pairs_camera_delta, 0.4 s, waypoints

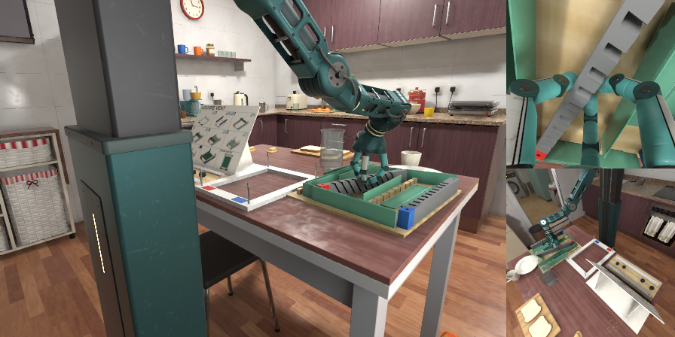R 357 38 888, 2 96 26, 43 23 -87, 21, tips 0 -27 153, 13 7 148, -12 7 148. Base. Camera 322, -2 -96 -26

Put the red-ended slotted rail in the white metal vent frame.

position x=+0 y=-5 z=+0 rotation rx=+0.0 ry=+2.6 rz=+0.7 grip=-15 thumb thumb_x=+0 thumb_y=+27 thumb_z=-13 index index_x=-10 index_y=-13 index_z=-8 middle middle_x=+10 middle_y=-13 middle_z=-8 | base forward=+0 left=+0 turn_left=+0.0
